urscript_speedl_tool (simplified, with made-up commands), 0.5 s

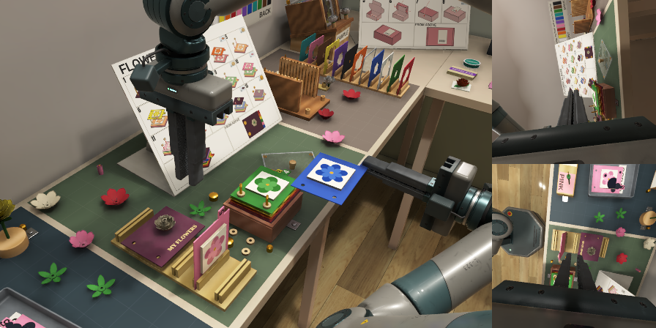R -78 421 546, -1 100 0, -84 0 55, 15. L 242 483 659, -78 0 62, 0 100 0, 1. Base. Camera 631, 1 59 81, 100 -2 0

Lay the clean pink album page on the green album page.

right: speedl(in_tool([0.003, 0.000, 0.000, 0.00, 0.00, 0.00]), a=5)
right: rq_move(225)
left: speedl(in_tool([-0.003, -0.001, 0.000, 0.00, 0.00, 0.00]), a=5)
left: rq_move(249)
set_base([0.001, -0.072, -0.002])
